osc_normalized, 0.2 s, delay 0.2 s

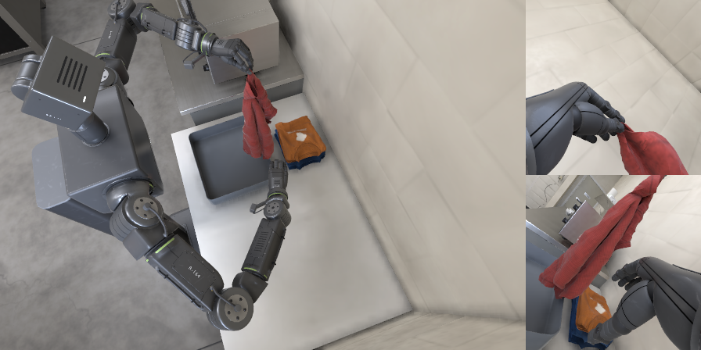R 458 -120 260, 21 47 -86, 34 79 51, 75, tips 12 -4 104, 18 83 105, 3 83 105, -10 83 103, -23 83 88. L 475 100 552, 50 -54 -68, -46 50 -74, 0, tips 14 -38 105, 19 -45 106, 2 -39 106, -10 -38 102, -23 -40 91. Base. Camera 309 -500 1208, 11 38 -92, 92 -38 -5

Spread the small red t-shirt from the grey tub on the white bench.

[0.022, -0.030, -0.016, 0.026, -0.023, -0.004, -0.84, 0.000, 0.000, 0.000, 0.000, 0.000, 0.000, 0.000, 0.000, 0.000, 0.000, 0.000, 0.000, 0.000, 0.000, 0.000, 0.033, -0.026, 0.141, -0.052, -0.029, 0.024, 1.00, 0.000, 0.000, 0.000, 0.000, 0.000, 0.000, 0.000, 0.000, 0.000, 0.000, 0.000, 0.000, 0.000, 0.000, 0.000, 0.000, 0.000, 0.000]
